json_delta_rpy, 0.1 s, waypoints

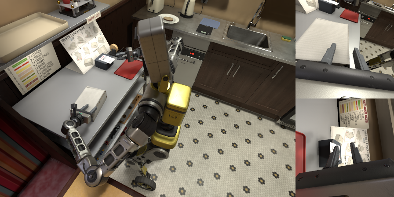R 470 -402 140, 86 50 -14, 9 11 99, 30. L 424 99 102, 0 -94 -33, -100 -1 3, 46. Base. Camera -33 612 938, 14 -64 -75, -95 -30 9

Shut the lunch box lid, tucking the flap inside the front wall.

{"right": {"position": {"x": -3.3, "y": -37.8, "z": -7.8}, "rotation": {"roll": 6.1, "pitch": 8.7, "yaw": -8.1}}, "left": {"position": {"x": -0.6, "y": 0.2, "z": -7.4}, "rotation": {"roll": 0.5, "pitch": 3.4, "yaw": 0.1}}, "base": {"forward": 0.0, "left": -0.2, "turn_left": 0.0}}
